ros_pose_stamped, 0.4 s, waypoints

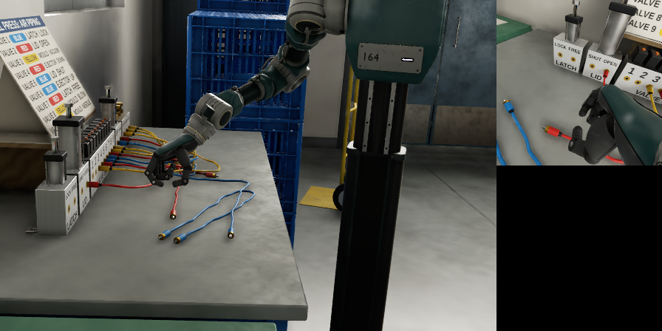R 214 -445 55, 40 17 -90, 40 -92 0, 9, tips 17 30 106, 18 64 108, 7 44 74, -10 40 66, -21 39 60. Base. Camera 1370 104 492, -92 -28 -28, -31 95 5
pose: {position: {x: 0.2143, y: -0.4449, z: 0.0547}, orientation: {x: -0.955, y: -0.197, z: -0.219, w: 0.043}}
gripper: {position: 0.0089}
thumb: {thumb_x: 0.0169, thumb_y: 0.0301, thumb_z: 0.1065}
index: {index_x: 0.0175, index_y: 0.0640, index_z: 0.1081}
middle: {middle_x: 0.0067, middle_y: 0.0439, middle_z: 0.0743}
ring: {ring_x: -0.0100, ring_y: 0.0402, ring_z: 0.0660}
little: {little_x: -0.0210, little_y: 0.0394, little_z: 0.0595}
base: {forward: 0.0000, left: 0.0000, turn_left: 0.000}

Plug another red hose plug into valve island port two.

pose: {position: {x: 0.2238, y: -0.4321, z: 0.0349}, orientation: {x: -0.940, y: -0.255, z: -0.217, w: 0.060}}
gripper: {position: 0.0083}
thumb: {thumb_x: 0.0175, thumb_y: 0.0286, thumb_z: 0.1065}
index: {index_x: 0.0174, index_y: 0.0650, index_z: 0.1081}
middle: {middle_x: 0.0067, middle_y: 0.0438, middle_z: 0.0739}
ring: {ring_x: -0.0100, ring_y: 0.0403, ring_z: 0.0657}
little: {little_x: -0.0215, little_y: 0.0395, little_z: 0.0589}
base: {forward: 0.0001, left: -0.0002, turn_left: 0.000}
